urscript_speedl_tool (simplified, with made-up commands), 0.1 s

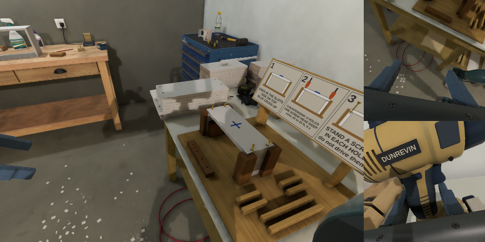R 748 348 495, 63 16 76, 73 22 -65, 50. L -305 259 240, 56 71 43, 60 1 -80, 80. Base. Head -22 36. Camera 513, 0 58 81, 100 0 0

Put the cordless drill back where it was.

right: speedl(in_tool([-0.169, -0.065, 0.025, 0.18, 0.00, -0.33]), a=5)
right: rq_move(163)
left: speedl(in_tool([0.000, 0.000, 0.000, 0.00, 0.00, 0.00]), a=5)
left: rq_move(71)
set_base([0.000, 0.000, 0.00])
set_head([0.00, 0.00])
